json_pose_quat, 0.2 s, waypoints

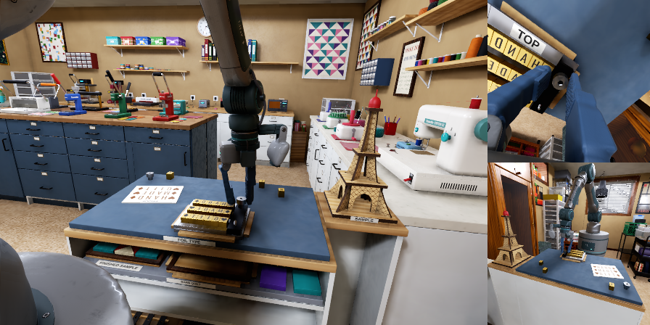R 552 -54 66, 4 -5 -100, 52 -85 6, 29. Base. Camera 11 -259 340, 89 35 -30, 38 -92 3
{"arm": {"position": [0.552, -0.054, 0.066], "rotation": [0.028, 0.963, 0.269, 0.012], "gripper": 0.029}, "base": [0.000, 0.000, 0.000]}

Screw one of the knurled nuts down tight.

{"arm": {"position": [0.557, -0.050, 0.066], "rotation": [0.032, 0.866, 0.498, 0.020]}}
